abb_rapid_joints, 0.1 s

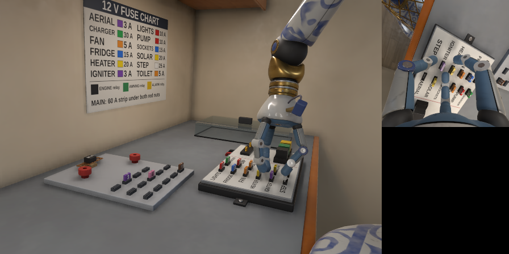R joints 33 17 3 122 14 55 -52, 360 -110 57, -8 29 -95, 97 22 -1, 37, tips 0 -26 146, 23 13 147, -23 14 146. Torso joints 504. Base. Camera 145 435 254, 61 -76 -21, -77 -63 5
MoveAbsJ [32.6,16.7,2.8,122.2,14.1,54.6,-52.1], vmax, fine, tool0;
g_MoveTo 37.5;
Set_thumb [0.0,-26.4,146.4];
Set_index [23.1,13.3,146.7];
Set_middle [-23.4,13.8,146.2];
Set_torso [503.7];
Set_base [0.0,0.0,0.0];

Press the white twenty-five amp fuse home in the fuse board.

MoveAbsJ [33.6,17.8,2.5,121.3,13.1,53.0,-55.4], vmax, fine, tool0;
g_MoveTo 42.3;
Set_thumb [0.0,-33.4,147.4];
Set_index [23.2,13.1,146.7];
Set_middle [-23.6,13.8,146.1];
